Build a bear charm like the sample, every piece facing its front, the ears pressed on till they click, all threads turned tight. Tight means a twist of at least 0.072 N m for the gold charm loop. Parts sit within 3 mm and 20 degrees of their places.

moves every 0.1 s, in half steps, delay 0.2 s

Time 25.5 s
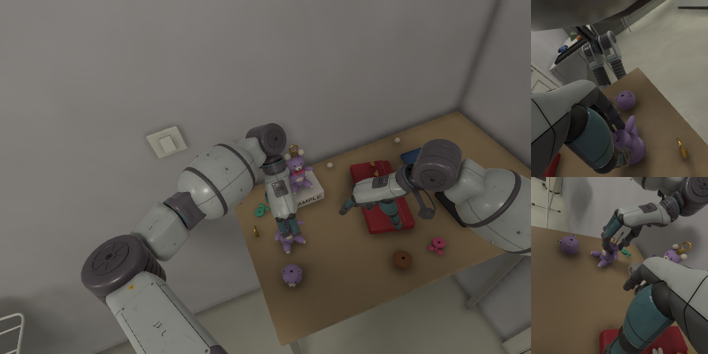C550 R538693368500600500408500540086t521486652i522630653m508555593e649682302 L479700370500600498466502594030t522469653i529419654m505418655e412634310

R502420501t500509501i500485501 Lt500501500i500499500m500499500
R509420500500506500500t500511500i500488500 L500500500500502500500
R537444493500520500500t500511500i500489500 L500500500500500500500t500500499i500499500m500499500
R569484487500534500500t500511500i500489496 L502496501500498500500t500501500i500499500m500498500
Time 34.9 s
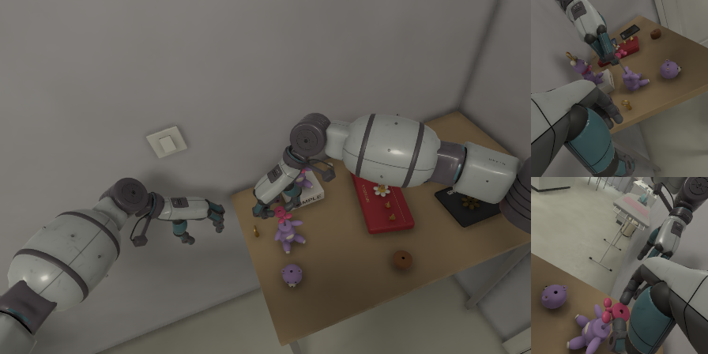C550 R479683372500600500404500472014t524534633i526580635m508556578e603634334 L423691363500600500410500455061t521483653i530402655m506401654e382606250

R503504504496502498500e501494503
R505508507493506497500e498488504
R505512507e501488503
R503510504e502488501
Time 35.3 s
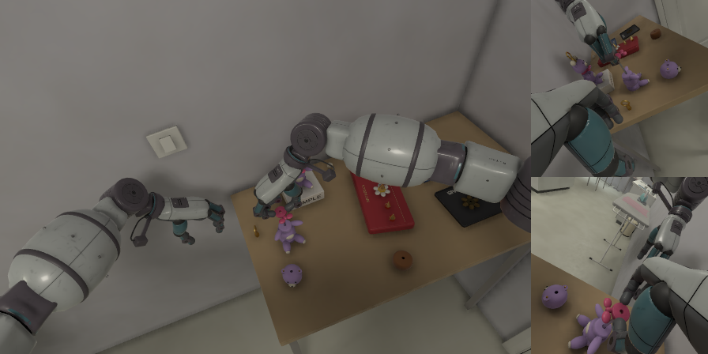C550 R479684372501600498404500474014t524534633i526580635m508556578e603634334 L423691363500600500410500455061t521483653i530402655m506401654e382606250

R500516500e500498500
R500520500e498506499
R500534500e499518497
R500542500e498524495
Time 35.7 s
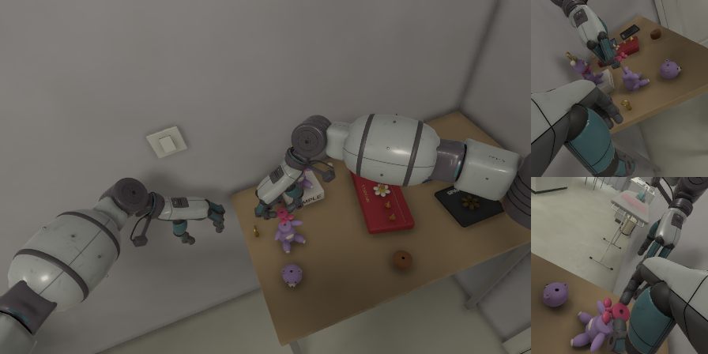C550 R480687373501600497403500475014t524534633i526580635m508556578e603632335 L423691363500600500410500455061t521483653i530402655m506401654e382606250

R498548499e496526494
R498544499e496522494
R500538500e495520496
R500524500e497512496
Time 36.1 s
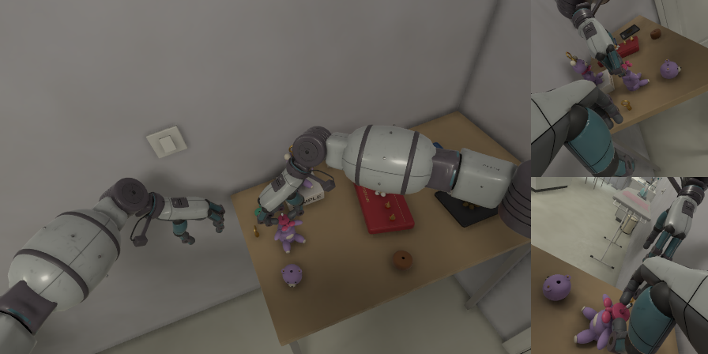C550 R479696373501600496403500475014t524534633i526580635m508556578e602636334 L423691363500600500410500455061t521483653i530402655m506401654e382606250

R500512500
hold
hold
hold
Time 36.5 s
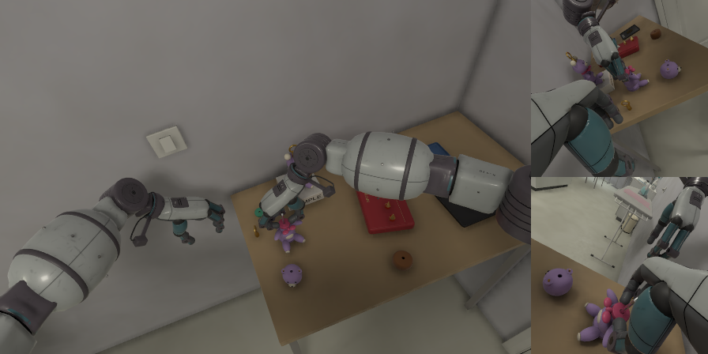C550 R479701373501600496403500475013t524534633i526580635m508556578e602639333 L423691363500600500410500455061t521483653i530402655m506401654e382606250

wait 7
Rt500505499i501494498
R500502500500498500500t500502499i500497499
R500502500500500500500t500499500i500501500
R500502500500502500500
Rt500499500i500501500
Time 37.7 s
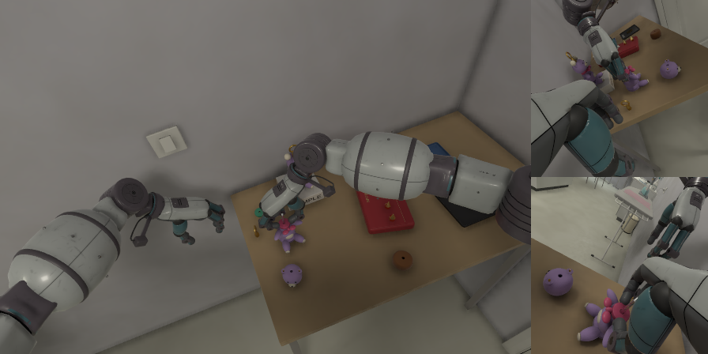C550 R479700373501600496403500475014t524534633i526580635m508556578e601639333 L423691363500600500410500455061t521483653i530402655m506401654e382606250

R500498500500498500500t500499500i500501500
R500482500t500497500i500502500
R500464500t500492502i499507500m500499503
R500444500t500492501i499508500m500498508
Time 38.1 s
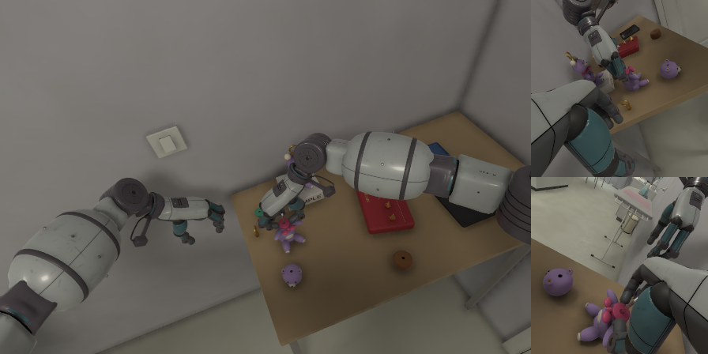C550 R479700373501600496403500475016t524533633i526582635m508556578e602639333 L423691363500600500410500455061t521483653i530402655m506401654e382606250

R500434500t500495500m500498509e505462509
R499430502t500499499m500499509e505456509
R500434500m500500507e503462508
R500442500498502499500e502470505
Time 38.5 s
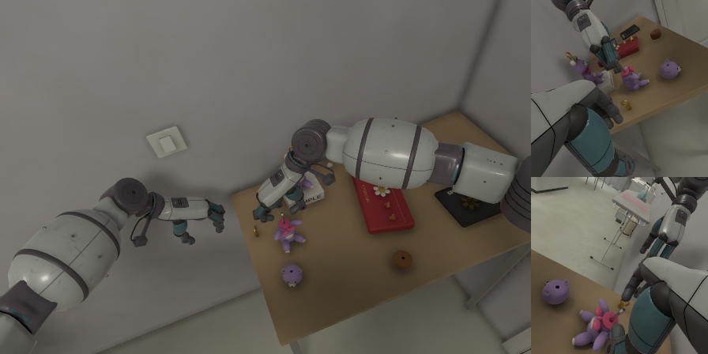C550 R479687373501600497403500474027t524525634i525590635m508554587e603634334 L423691363500600500410500455061t521483653i530402655m506401654e382606250

R499456502e503476504
R499476502
R500494500
hold
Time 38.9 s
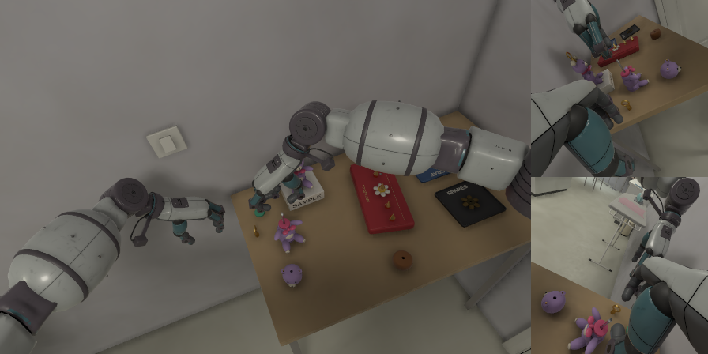C550 R479676373501600496403500475026t524525634i525590635m508554592e603626336 L423691363500600500410500455061t521483653i530402655m506401654e382606250

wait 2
Rt500498505i499504507m500500506
Rt500488515i500516517m499504525
Rt502473519i502530518m498529551
Rt501467513i505529511m497567554
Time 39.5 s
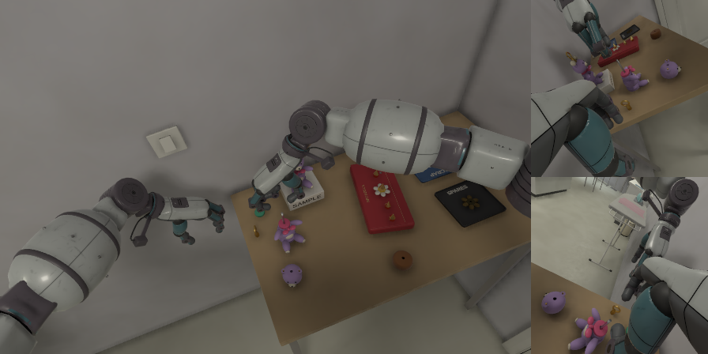C550 R479676373501600496403500475027t524525634i525591636m508554593e603626336 L423691363500600500410500455061t521483653i530402655m506401654e382606250

Rt498474504i506522502m499564536
Rt496487499m500547512
Rt497494499m500522500
hold
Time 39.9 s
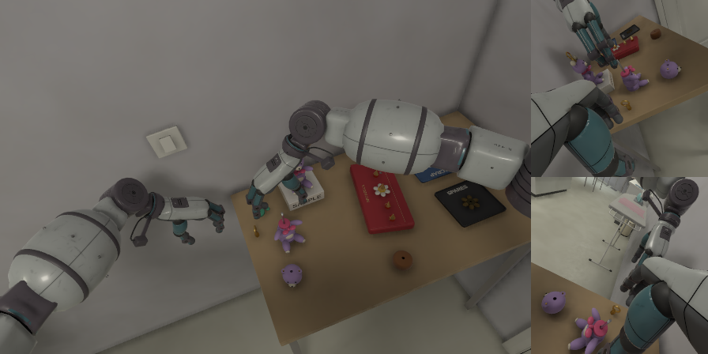C550 R479676373501600496403500475104t525492653i528626654m506609654e603626336 L423691363500600500410500455061t521483653i530402655m506401654e382606250

hold
hold
R502502481502510501500t500506501i500496501m500498500
R507510459502520501500t500509501i500493501m500494500
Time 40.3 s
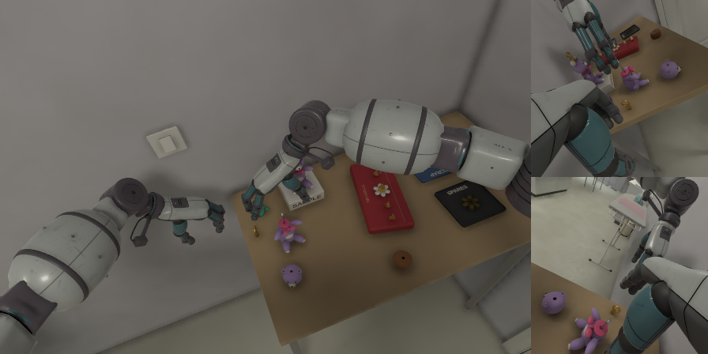C550 R479676373501600496403500475119t522486652i530630653m506630654e603626336 L423691363500600500410500455061t521483653i530402655m506401654e382606250

R512538435502530501500t500511501i500490501m500491500
R512564419504538502500t500511500i500490500m500490500e567504495
R513576413504542502500t500511500i500490500m500489500
R512568415504540502500t499511500i500490500m500489500
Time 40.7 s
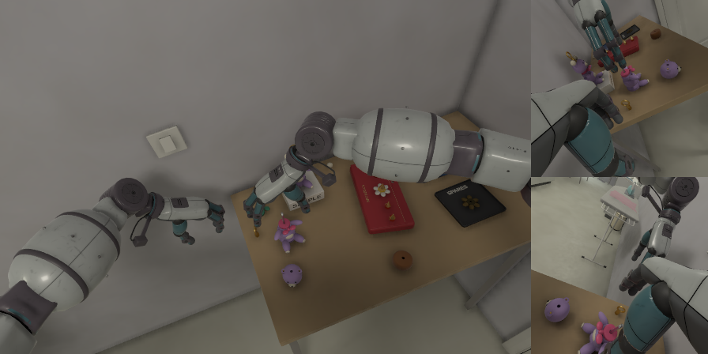C550 R480680365501600497401501489108t522495653i530622655m506625654e611626335 L423691363500600500410500455061t521483653i530402655m506401654e382606250

R508558424502534501500t499506500i500490500m500489500
R506540443500528500500t500506500i500496500m500495500
R501520470500516500500t500503500i500496500m500495500
R500506491i500499500m500499500
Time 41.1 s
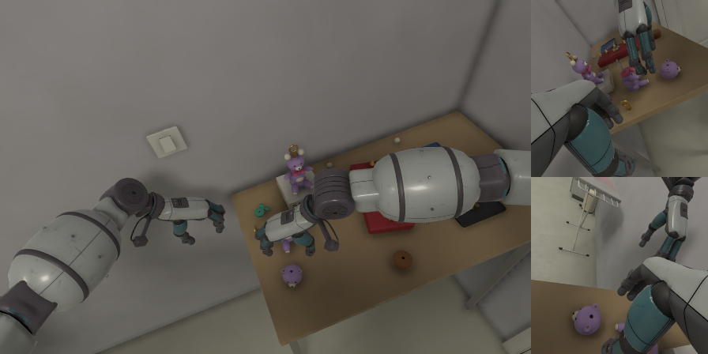C550 R483694347500600500402500518082t521508653i530609655m506611654e621628334 L423691363500600500410500455061t521483653i530402655m506401654e382606250

Rt500505500i500496500m500498500
Rt500501500i500499500m500498500
R501504498t500503500i500498500
R499516488500498500500i500498500m500497500e498504499
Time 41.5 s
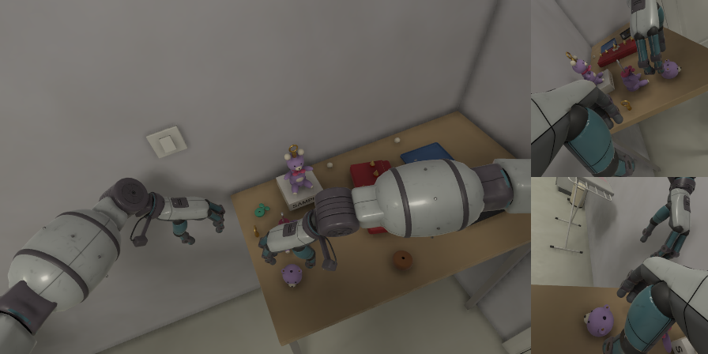C550 R483697343500600500403500525075t521511653i530606655m506608654e622629334 L423691363500600500410500455061t521483653i530402655m506401654e382606250

R497530479500496500500t500504500i500495500m500495500e494512499
R496538480500496500500t500504500m500495500e495520497
R497540488498496499500t500504500i500495500m500495500
R498532495t500504500i500495500m500495500
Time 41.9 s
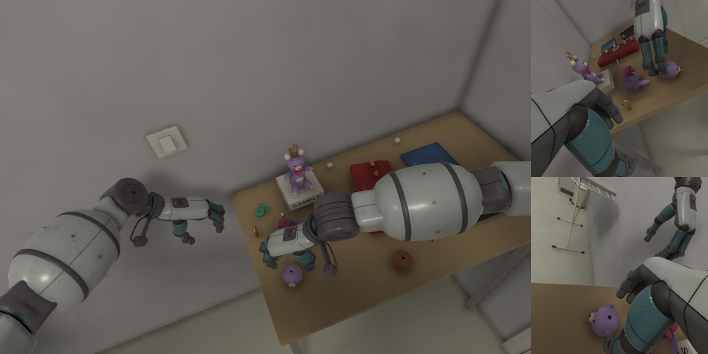C550 R483700341500600500403500524069t521514653i530603655m506604654e621631334 L423691363500600500410500455061t521483653i530402655m506401654e382606250

R499526497t500504500i500495500m500495500
R500520500i500495500m500495500
R500516500t500503500i500495500m500495500
Rt500504500i500495500m500495500
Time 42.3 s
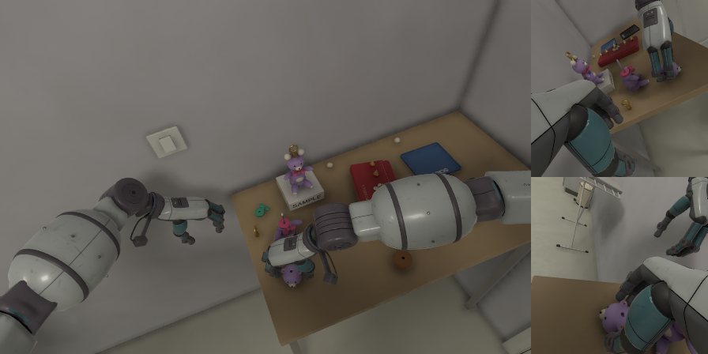C550 R482708339500600499402501522058t521519653i530597655m506598654e621635333 L423691363500600500410500455061t521483653i530402655m506401654e382606250

Ri500494500m500495500
R500500500t500504500i500494500m500495500
Rt500499500i500499500m500495500
Rm500495500
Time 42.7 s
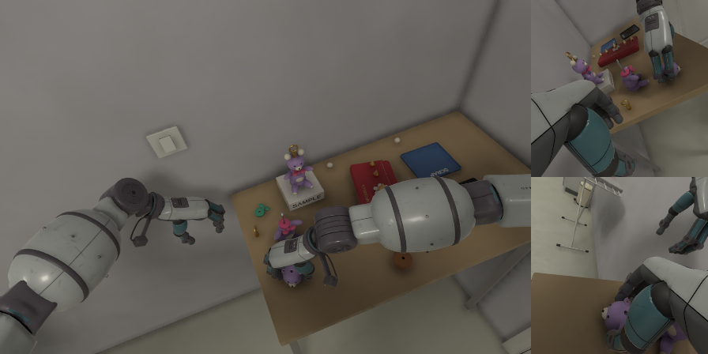C550 R482710339500600499402501522049t521522653i530591655m506592654e620637333 L423691363500600500410500455061t521483653i530402655m506401654e382606250

Rt500507499i500495499m500499500
Rt501515498i500490498m500499499
Rt501521496i500487497m500497498
Rt501519497m500495498
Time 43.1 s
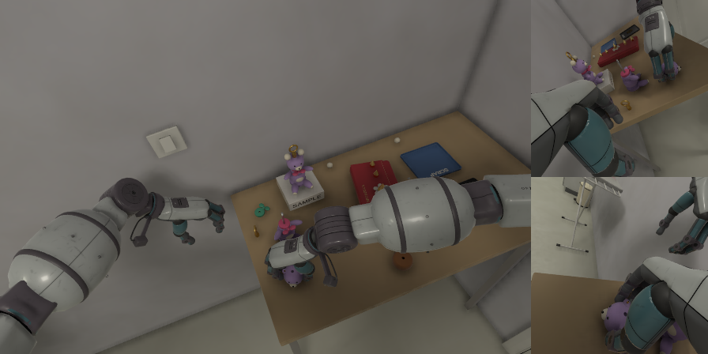C550 R482710339500600499402501522047t521521653i530589655m506588655e620637333 L423691363500600500410500455061t521483653i530402655m506401654e382606250

Ri499487497m500494498
R500496500m500494499
R501472503
R500444504502496501500
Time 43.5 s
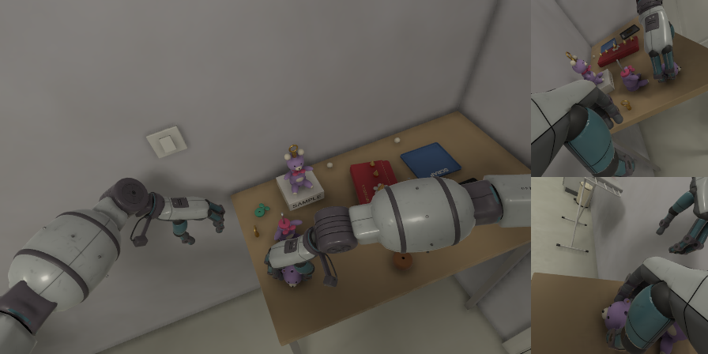C550 R482710339500600499402501522044t521524653i530588654m506589654e620637333 L423691363500600500410500455061t521483653i530402655m506401654e382606250

R498426519500480500500
R497424534498464499500
R496430549498454499500
R495438556498448499500
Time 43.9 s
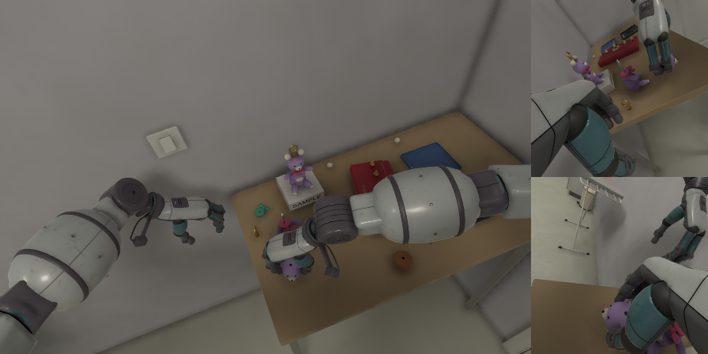C550 R482700341500600500401500516044t521524653i530587654m506589654e621630334 L423691363500600500410500455061t521483653i530402655m506401654e382606250

R494434564497448501500
R492426572499452502500
R493434574500460500500e440484504
R492450572498470499500e438480503
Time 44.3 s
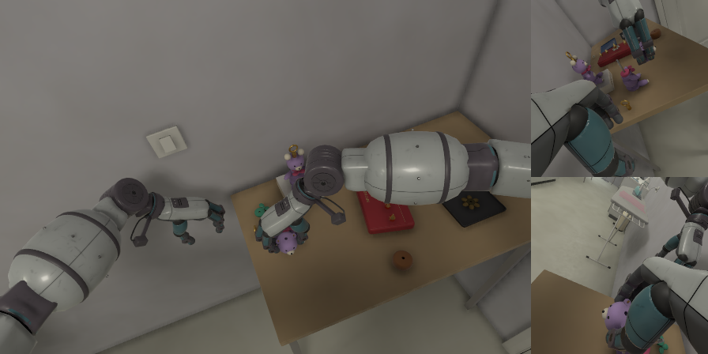C550 R482685352500600500402500479044t521524653i530587654m506589654e615626335 L423691363500600500410500455061t521483653i530402655m506401654e382606250

R494476564498484499500
R497502552
R498506532
hold
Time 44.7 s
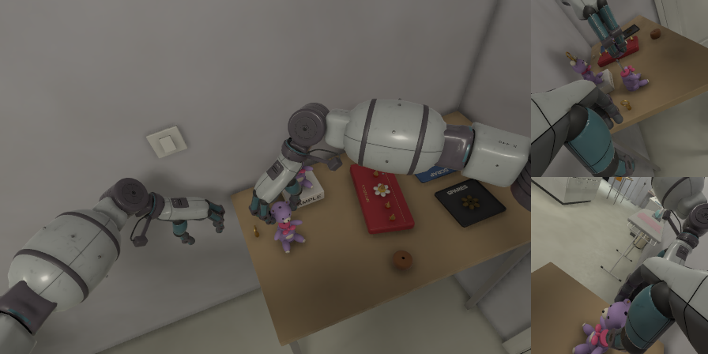C550 R480674367499600499410499457044t521524653i530587654m506589654e603624336 L423691363500600500410500455061t521483653i530402655m506401654e382606250

hold
R501500498503500499500
hold
hold
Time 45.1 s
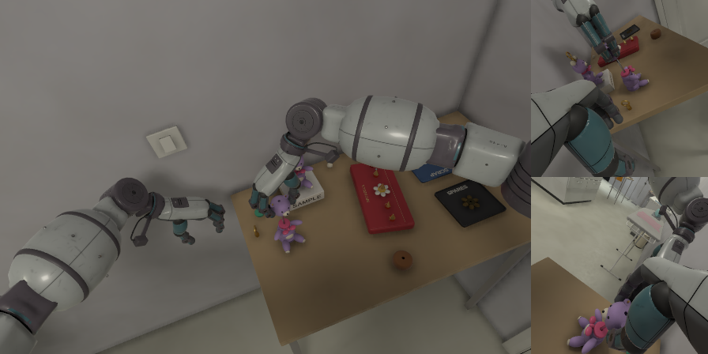C550 R480675371500600499410499457044t521524653i530587654m506589654e600624336 L423691363500600500410500455061t521483653i530402655m506401654e382606250

R501506498503498499500
R500512496504496497500
R500514496
R500516500
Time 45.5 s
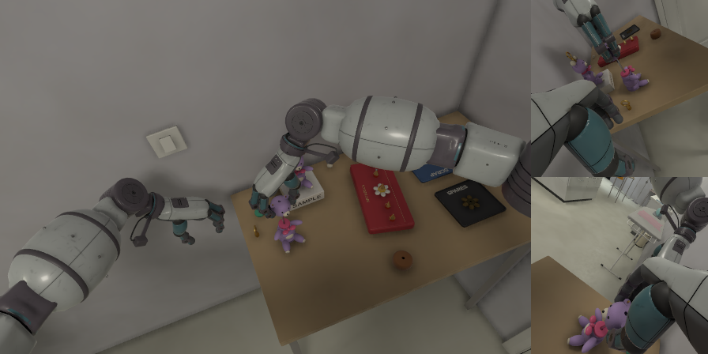C550 R480675371500600500410501457044t521524653i530587654m506589654e601624336 L423691363500600500410500455061t521483653i530402655m506401654e382606250

R500522500
R500532500e498512499
R499542502e497516496
R499546502e497522496
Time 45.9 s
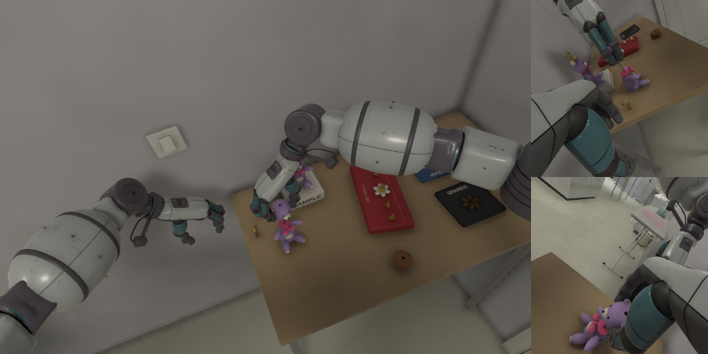C550 R480679371501600501410502456044t521524653i530587654m506589654e600626336 L423691363500600500410500455061t521483653i530402655m506401654e382606250

R498538499
R500528500
hold
R500504500
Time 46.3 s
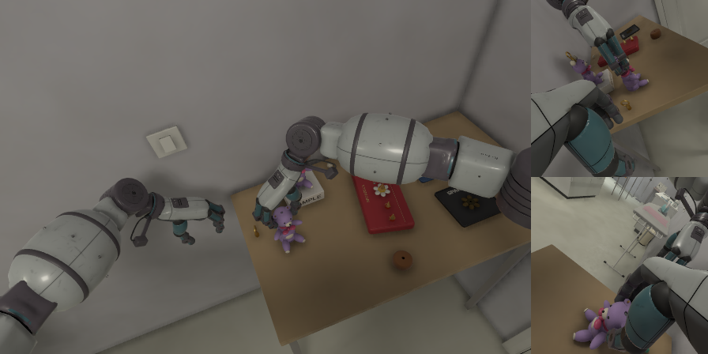C550 R480689371501600501410502456044t521524653i530587654m506589654e599630335 L423691363500600500410500455061t521483653i530402655m506401654e382606250

hold
hold
R500500500500498500500t501514498i500491498m500496499
Rt500505500i500497500m500499500
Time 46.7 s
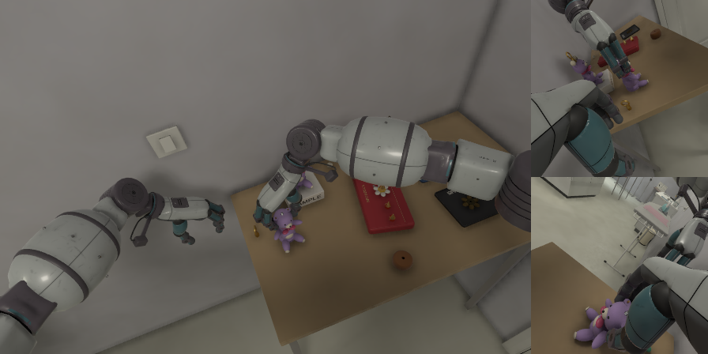C550 R480690371501600501410502456044t521524653i530587654m506589654e599631335 L423691363500600500410500455061t521483653i530402655m506401654e382606250

R500498500500500500500t500499500i500501500m500501500
R500498500500502500500
Ri500501500m500501500
R500498500500498500500t500499500i500501500m500501500
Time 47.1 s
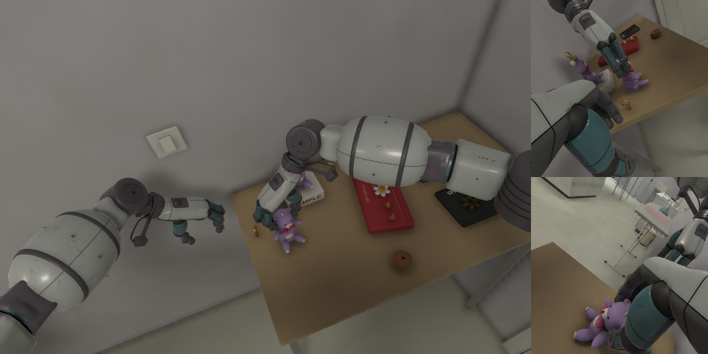C550 R480690371501600501411502455047t521522653i530589655m505590655e599631335 L423691363500600500410500455061t521483653i530402655m506401654e382606250

R500482500t500497500i500503500m500503500
R500466500t500494500i500509500m500508500
R500452500t500492500i500511500m500510500
R500448500t500491500i500512500m500511500e505468504
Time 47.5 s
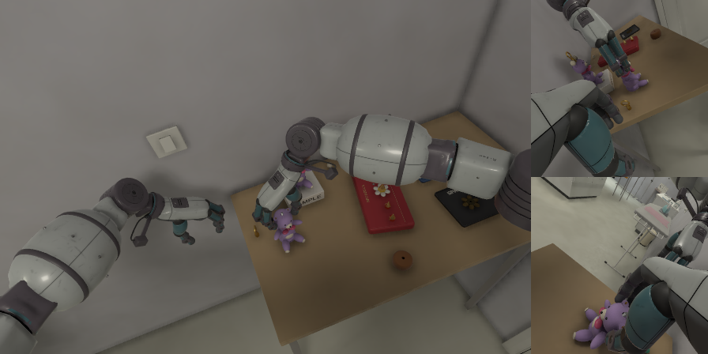C550 R480687371501600501411502455051t521520653i530591655m505592655e599631335 L423691363500600500410500455061t521483653i530402655m506401654e382606250

R500454500500502500500i500508500m500508500e505468504
R500464500e503476504
R500480500t501499500
hold
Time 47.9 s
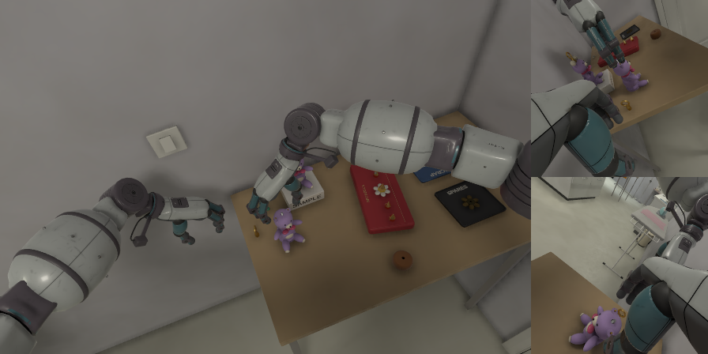C550 R480677371501600502410502455073t521511653i530604655m505604655e600624336 L423691363500600500410500455061t521483653i530402655m506401654e382606250

hold
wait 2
Rt500498500i499504500m501494498
Rt500490501i497512501m501477487
Rt500482500i494516500m502455464
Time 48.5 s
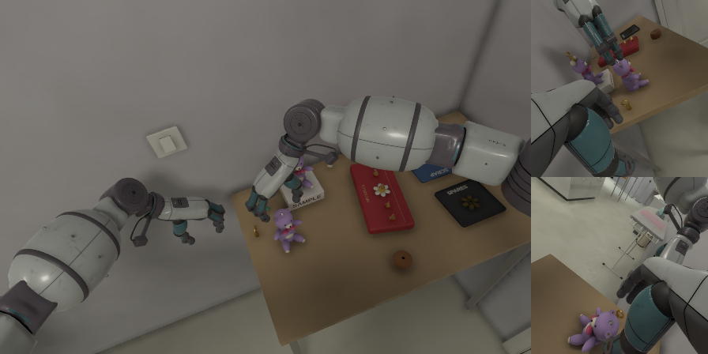C550 R480675371501600501410502456074t522510653i530605655m505605655e600623336 L423691363500600500410500455061t521483653i530402655m506401654e382606250

Rt500479499i493520498m502457447
Rt500485498m502475453
hold
hold
